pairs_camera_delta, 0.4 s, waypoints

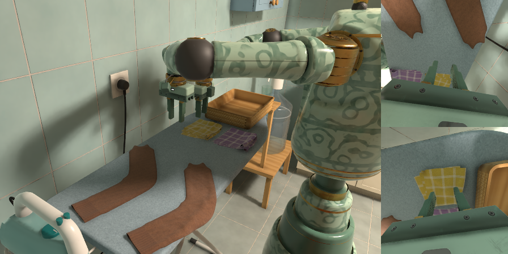R 44 -60 1177, -5 90 43, 48 -36 80, 44. L -48 -35 990, -2 89 46, -84 -27 48, 33. Base. Camera 1416, 3 -90 -44

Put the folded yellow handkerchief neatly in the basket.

R: position x=+32 y=-30 z=+8 rotation rx=-3.4 ry=+3.2 rz=+3.2 | L: position x=+0 y=+0 z=+0 | base forward=+0 left=+0 turn_left=+0.0
